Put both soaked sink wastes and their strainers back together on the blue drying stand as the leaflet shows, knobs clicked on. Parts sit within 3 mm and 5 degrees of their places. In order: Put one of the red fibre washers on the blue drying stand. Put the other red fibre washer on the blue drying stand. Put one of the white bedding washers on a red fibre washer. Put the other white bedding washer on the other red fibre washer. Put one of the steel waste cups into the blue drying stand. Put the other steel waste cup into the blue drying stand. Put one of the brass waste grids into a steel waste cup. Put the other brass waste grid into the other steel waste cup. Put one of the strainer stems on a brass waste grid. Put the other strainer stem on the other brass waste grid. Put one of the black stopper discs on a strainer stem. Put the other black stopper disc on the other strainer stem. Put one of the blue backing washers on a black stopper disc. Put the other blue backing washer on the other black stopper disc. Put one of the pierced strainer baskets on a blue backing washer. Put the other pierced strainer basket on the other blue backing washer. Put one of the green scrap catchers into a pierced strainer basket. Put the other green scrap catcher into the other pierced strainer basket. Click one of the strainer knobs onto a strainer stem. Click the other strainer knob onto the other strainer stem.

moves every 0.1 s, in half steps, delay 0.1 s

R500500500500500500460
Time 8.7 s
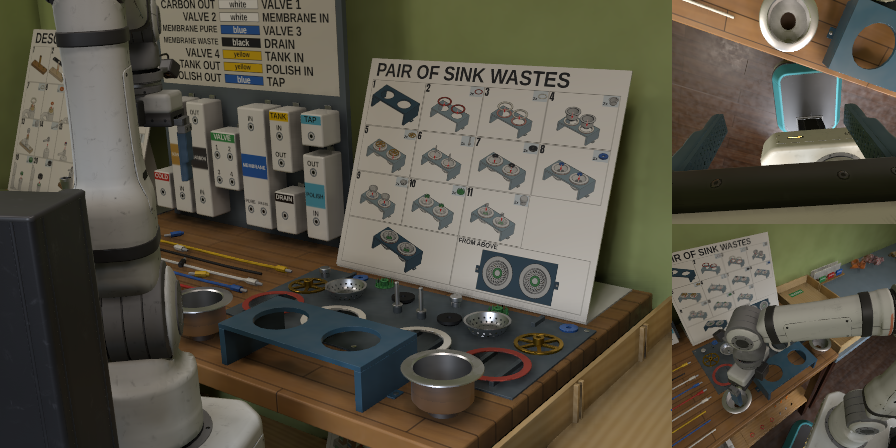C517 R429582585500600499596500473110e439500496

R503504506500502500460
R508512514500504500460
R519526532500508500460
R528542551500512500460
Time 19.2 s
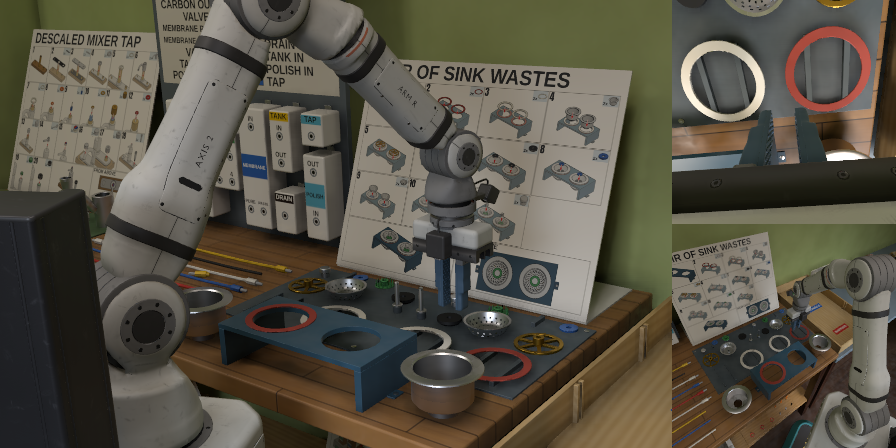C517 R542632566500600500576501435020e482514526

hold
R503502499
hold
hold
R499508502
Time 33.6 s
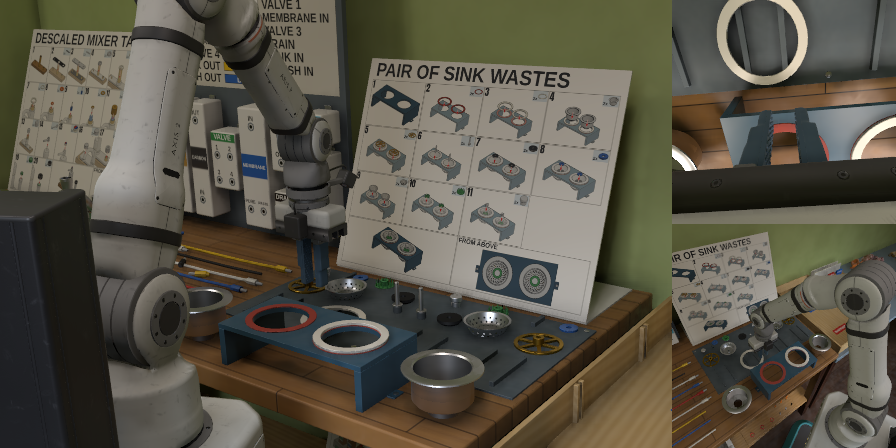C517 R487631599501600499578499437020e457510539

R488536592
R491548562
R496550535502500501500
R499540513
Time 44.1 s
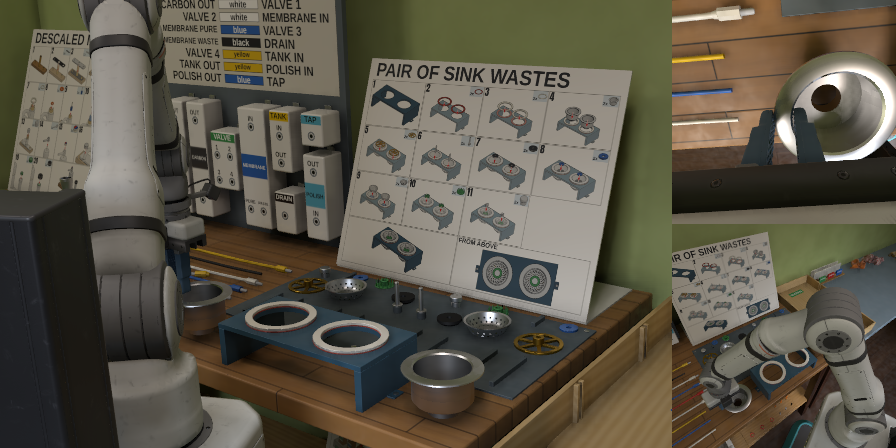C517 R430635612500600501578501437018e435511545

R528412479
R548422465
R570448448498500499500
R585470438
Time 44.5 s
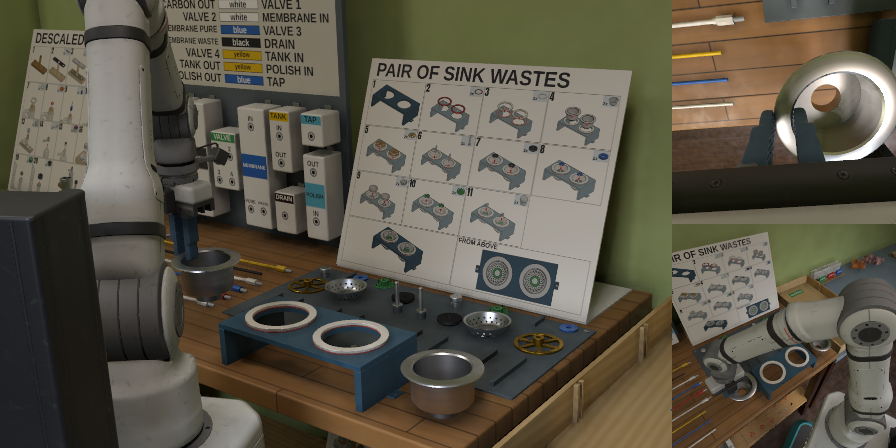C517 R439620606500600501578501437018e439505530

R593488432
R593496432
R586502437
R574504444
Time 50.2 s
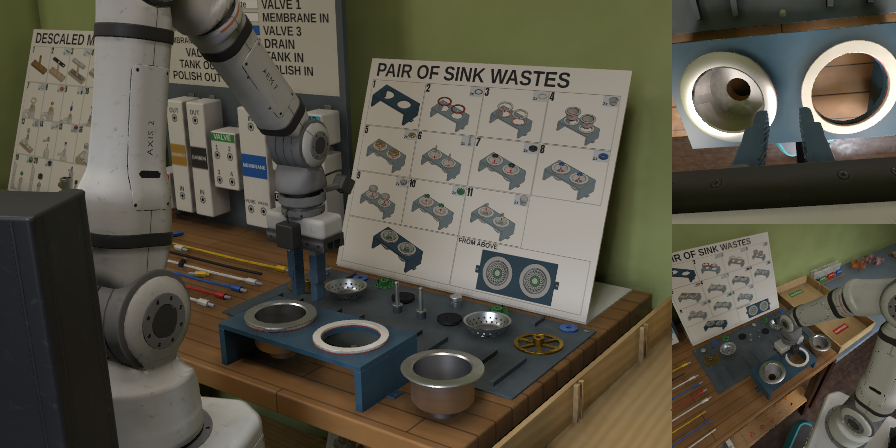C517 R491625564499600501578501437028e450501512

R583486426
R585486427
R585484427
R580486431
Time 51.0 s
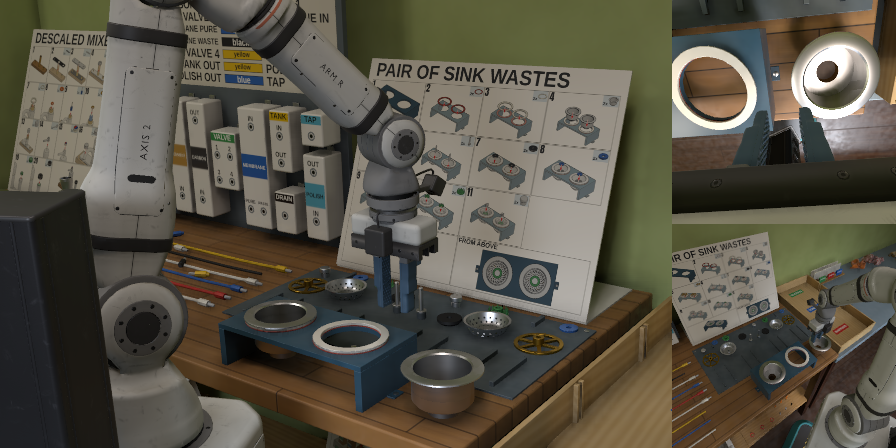C517 R520621538499600501578501437028e457502507

R518506485
R508504493
hold
hold
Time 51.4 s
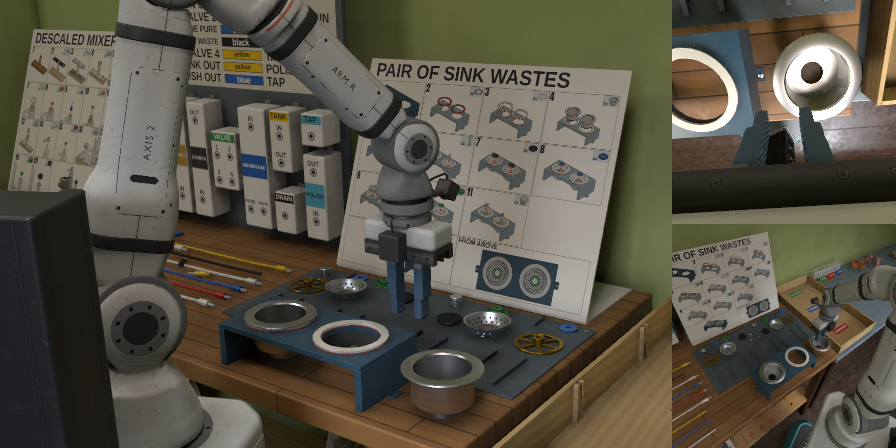C517 R523621536500600500578500437028e458502507

hold
R501508503
R500518504
R500536507
R503550511
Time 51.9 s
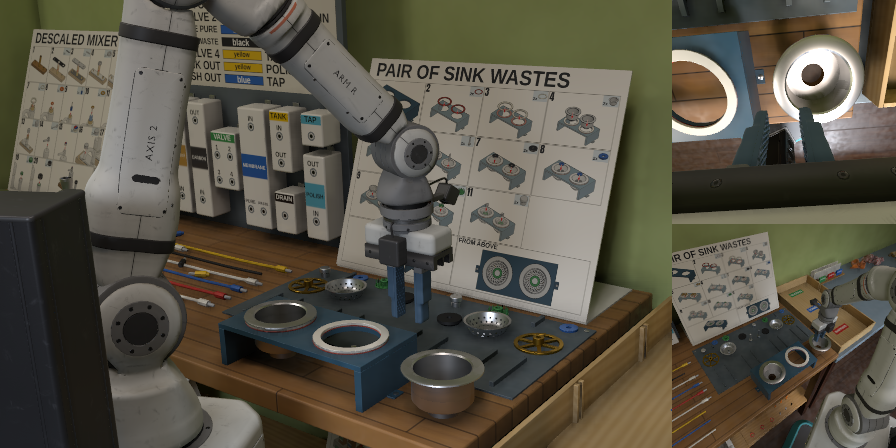C517 R523625537500600500578500437028e461503508

R503560511
R503560511
R502550508
R501540505
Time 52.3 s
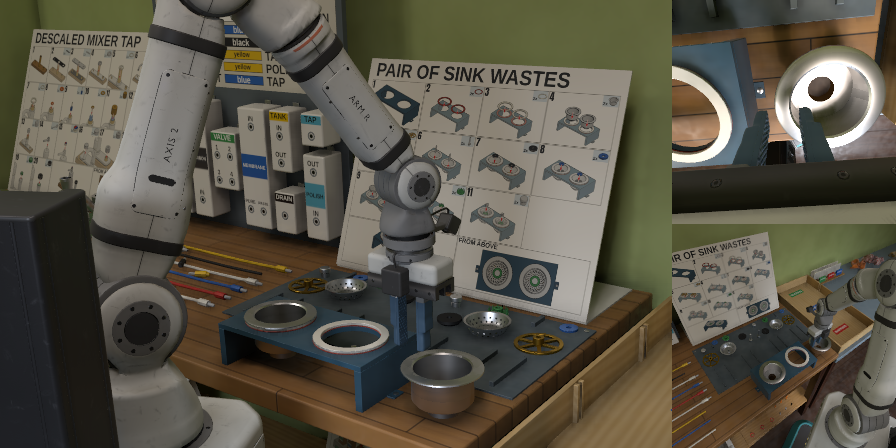C517 R523636539500600500578500437028e468505512

R502526501
R500516500
hold
R498504499
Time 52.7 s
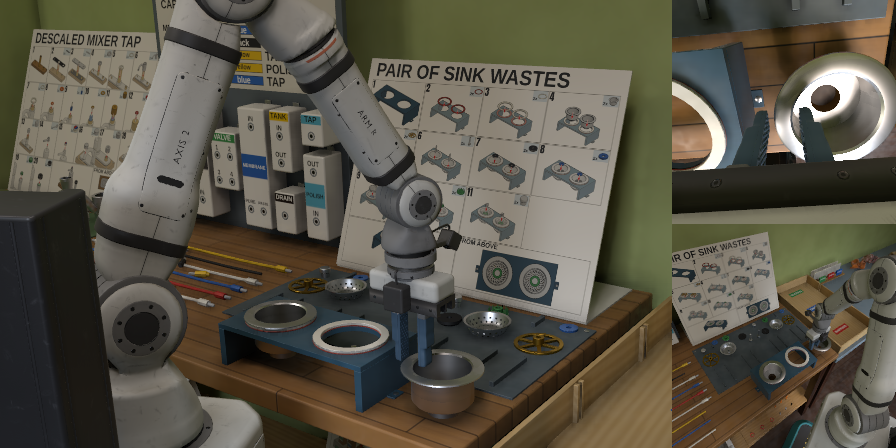C517 R524641540500600500578500437028e473507515

hold
R500500500500500500472
hold
hold
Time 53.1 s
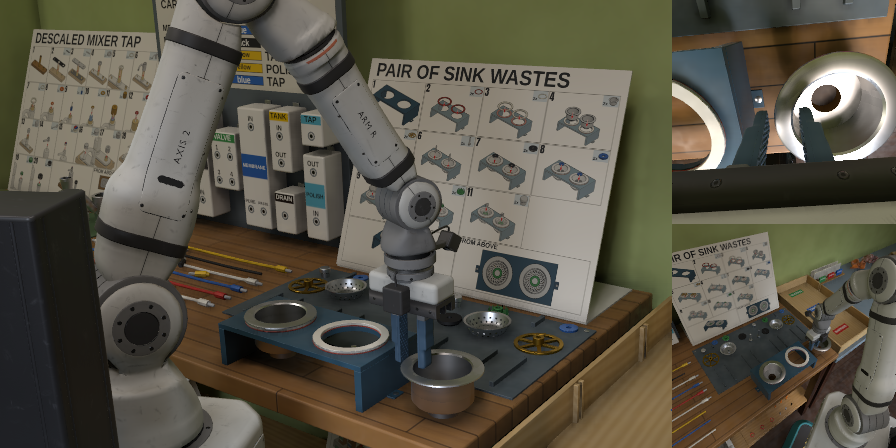C517 R524641540500600500578500437023e474508515

hold
hold
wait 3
R500488500
R500472500
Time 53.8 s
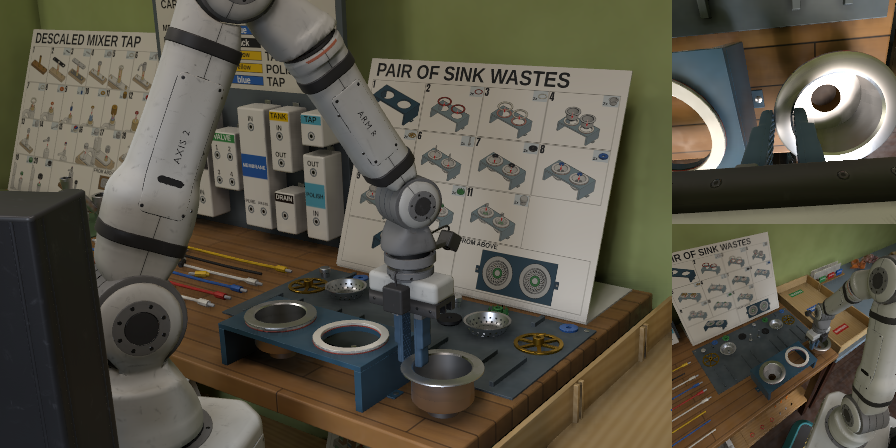C517 R523641540500600500578500437018e474508515

R497444501
R493422505
R478414517
R463422532
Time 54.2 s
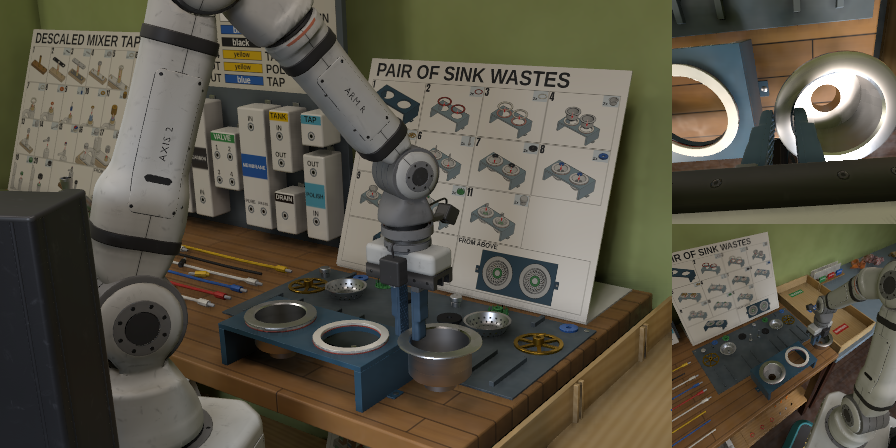C517 R523629540500600500578500437018e466504511

R442444547
R427464557
R418484565
R417494567
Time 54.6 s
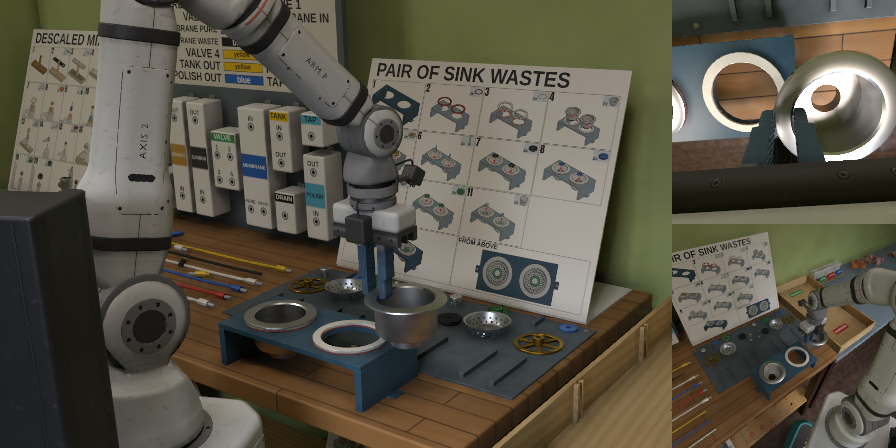C517 R508618552500600500578500437018e451501507

R425502561
R436506551
R453518537
R469528526
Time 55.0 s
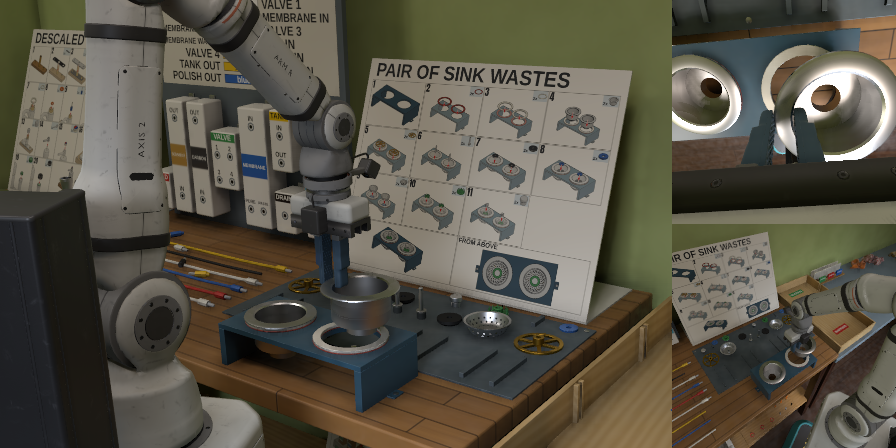C517 R495620562500600500578500437018e448501509

R486530513
R495520504
R500510500
hold
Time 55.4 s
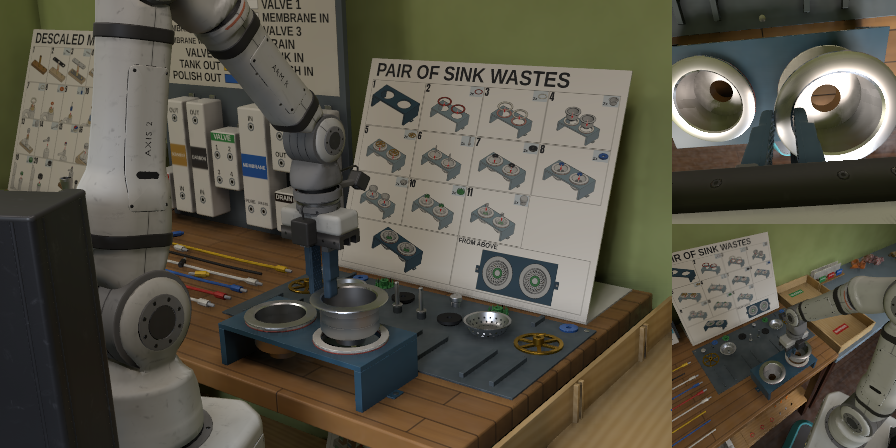C517 R493624564500600500578500437018e450501512

hold
R500498500
hold
R500502500
R500506500
R498508499
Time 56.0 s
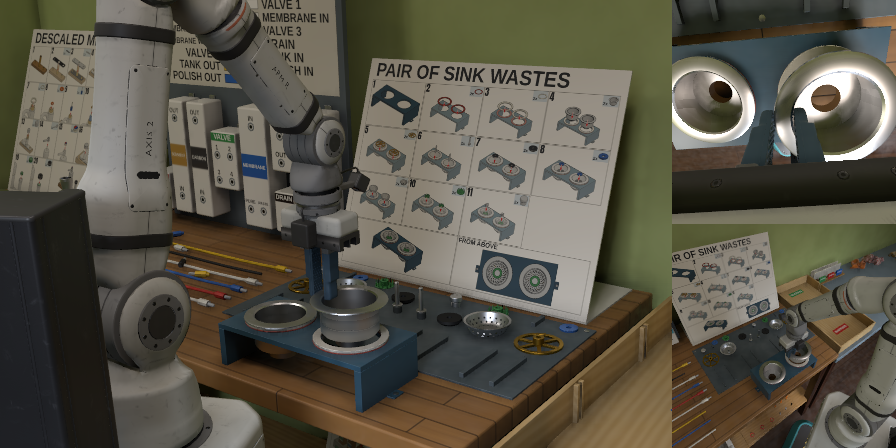C517 R493625564500600500578500437018e450501512

R498510499
R501510498
R501510498
R500510500
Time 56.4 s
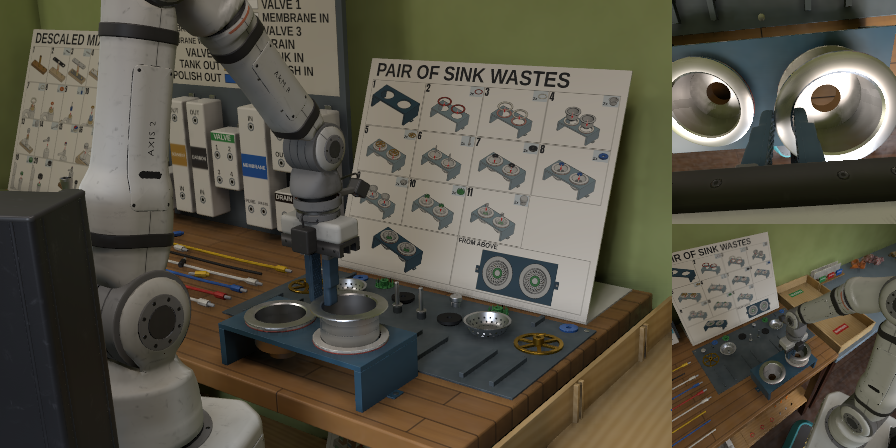C517 R493627564500600500578500437018e451502513

R500512500
R500512500
R500510500
R500508500
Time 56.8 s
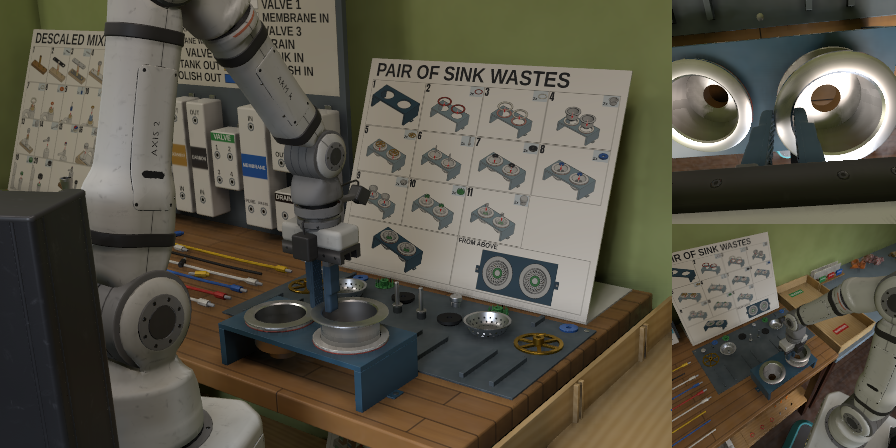C517 R493630564500600500578500437018e453502515

R500508500
R500510500
R500510500
R500510500
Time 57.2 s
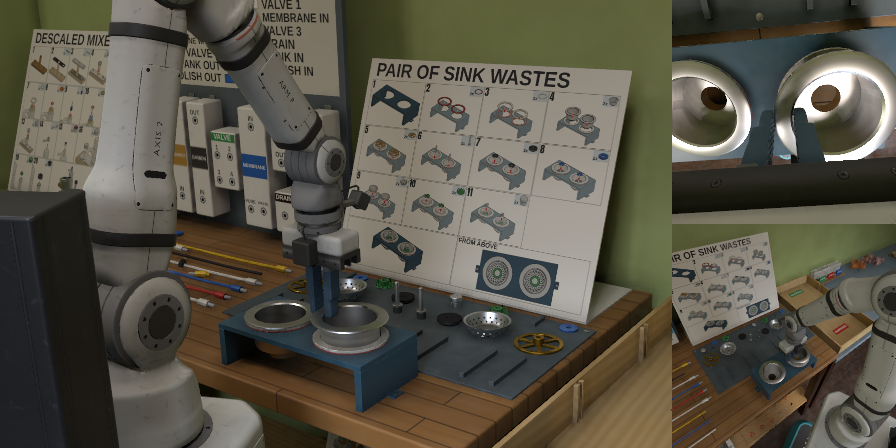C517 R493632564500600500578500437018e454503516

R501510498
R501510498
R500510500
R500510500
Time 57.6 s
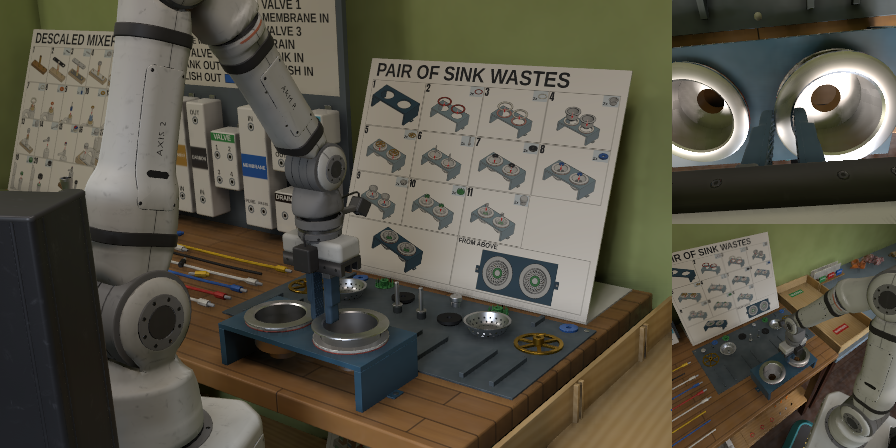C517 R493634564500600500578500437018e456503518

R500510500
R500510500
R498510499
R498510499
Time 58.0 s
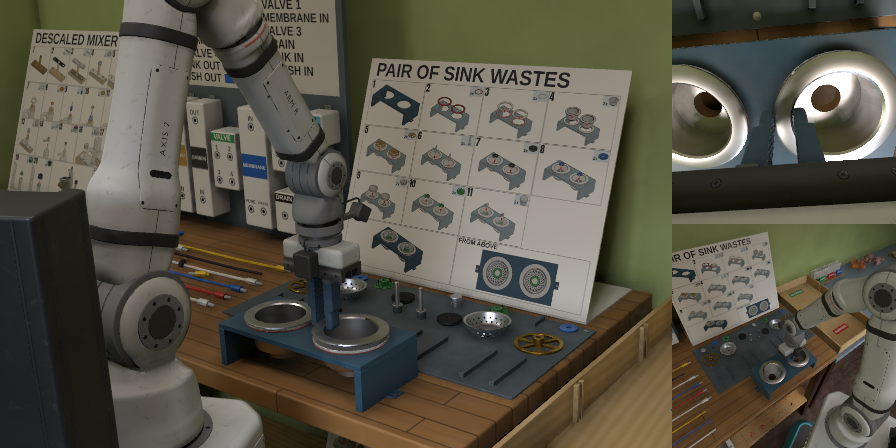C517 R493637564500600500578500437018e457504520

R500508500
hold
R500502500500500500510
hold
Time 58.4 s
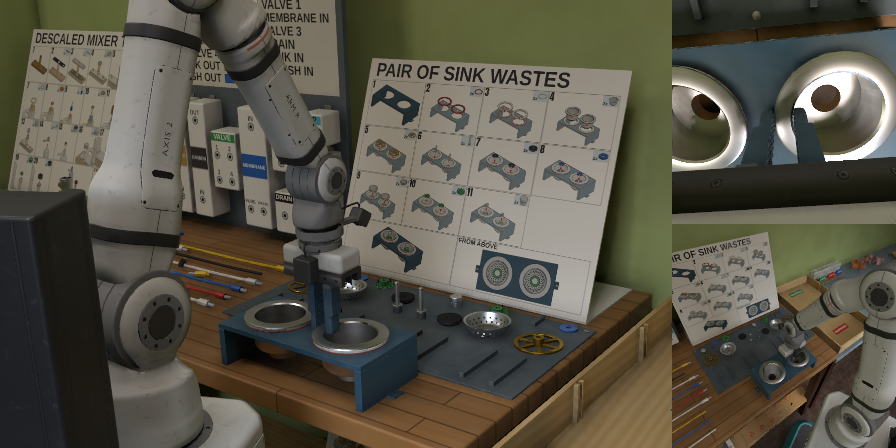C517 R493638564500600500578500437018e458504521

hold
hold
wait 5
R500488500
R502476501
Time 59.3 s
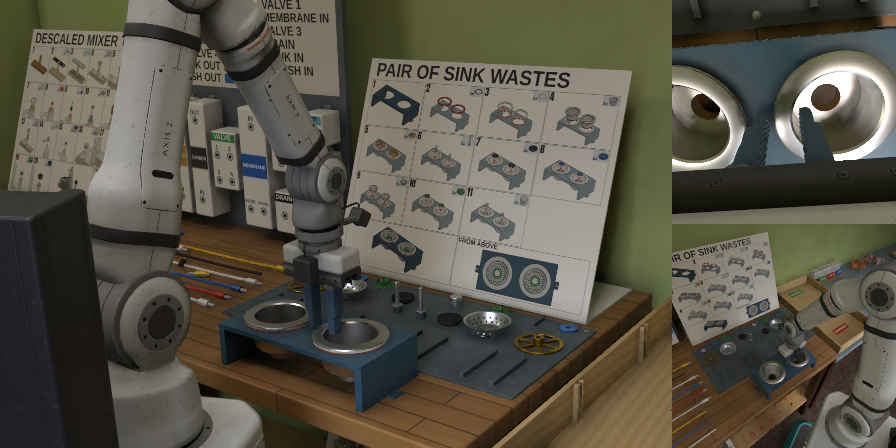C517 R493638564500600500578500437028e457504520

R512462503
R529458503
R556470507
R582488511
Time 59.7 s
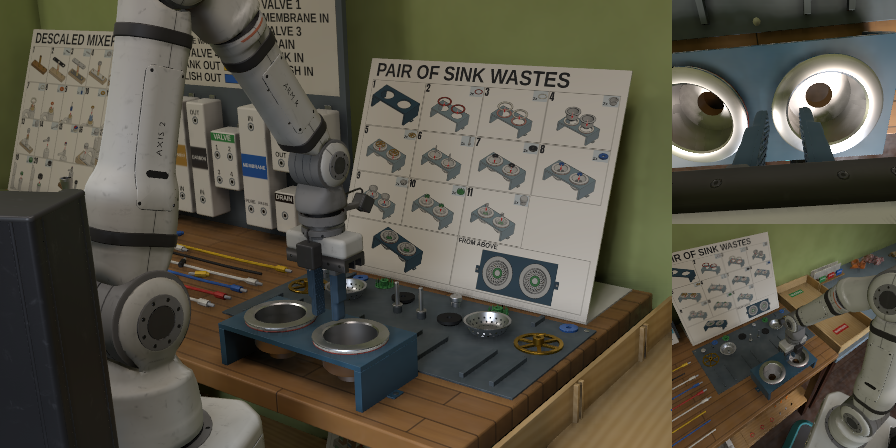C517 R495632564500600500578500437028e455503517

R600498515
R608500514
R609500512
R610500513
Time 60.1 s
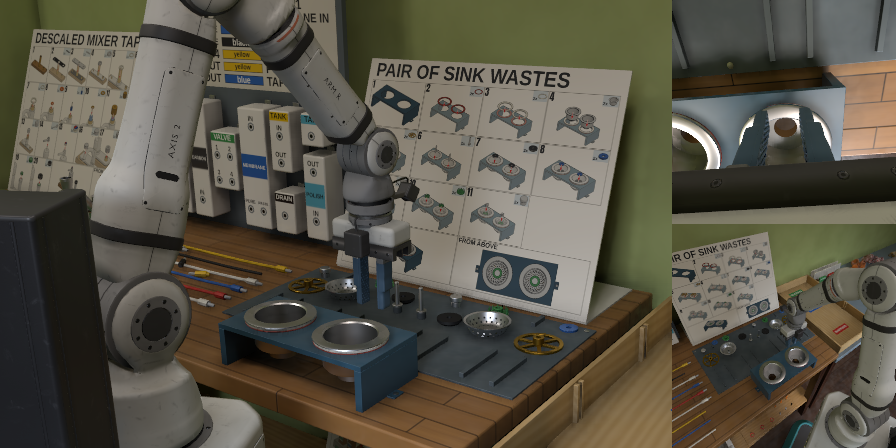C517 R514630567499600500578501437028e465506522

R609500515
R609500515
R609500515
R609500515
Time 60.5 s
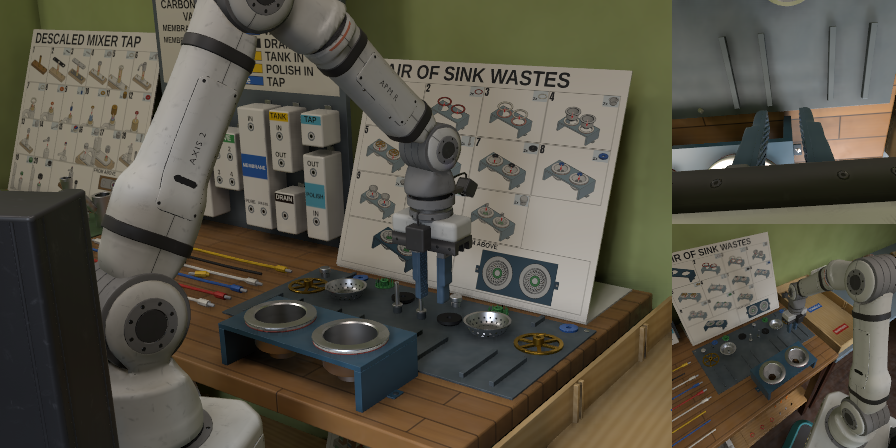C517 R536630570499600500578501437028e478513527

R608500514
R606500513
R600500512
R589502510
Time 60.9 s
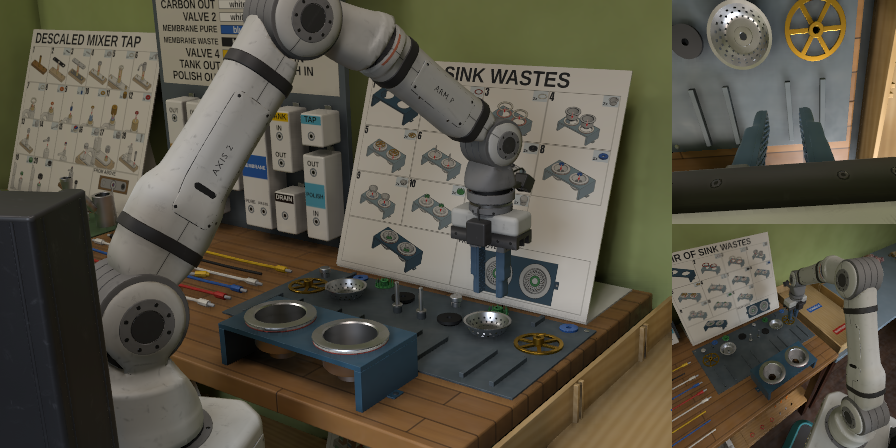C517 R561630574499600500578501437028e495524532

R571506509
R555508509
R536510505
R520510502
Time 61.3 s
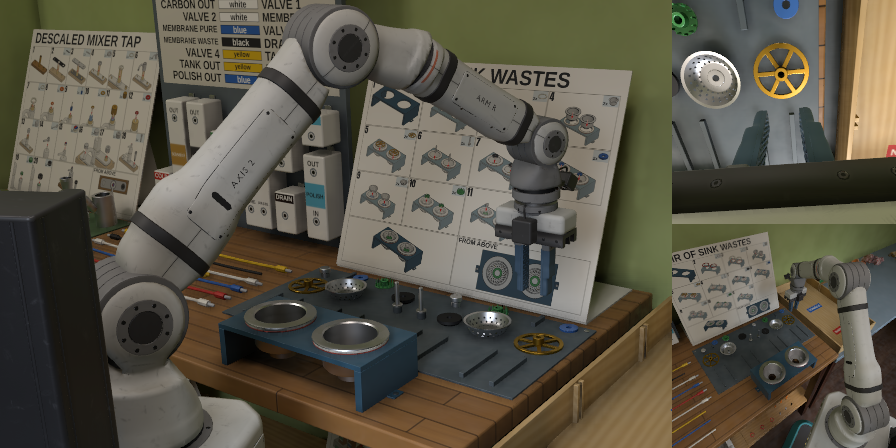C517 R575631576499600500578501437028e503532534

R506506501
hold
hold
R500500500
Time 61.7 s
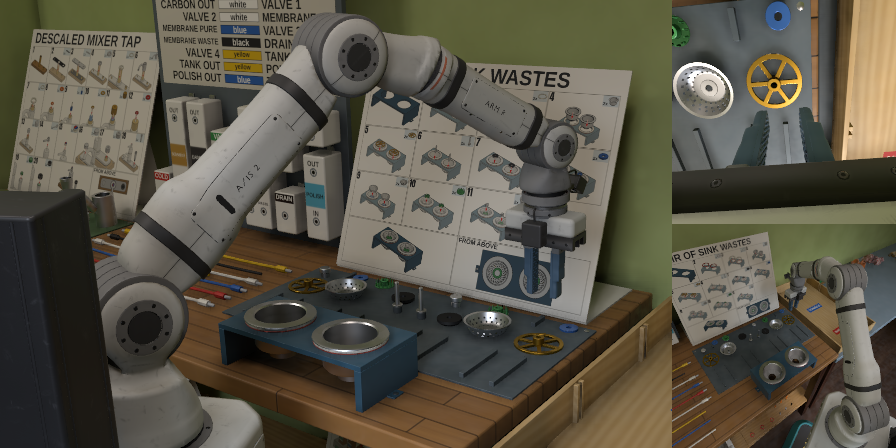C517 R576633576500600500578501437028e504533534

R500502500
R499508502
R498520503
R498538508
R497554512
